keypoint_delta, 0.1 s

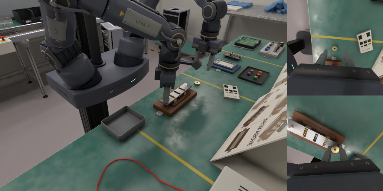R 84 400 542, 0 100 0, -16 0 -99, 25. L 260 365 730, -1 100 0, 73 0 -68, 50. Base. Camera 461, 0 59 81, 100 0 0

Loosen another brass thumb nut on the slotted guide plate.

R500500500487499516515500486 L500500500 B500500500
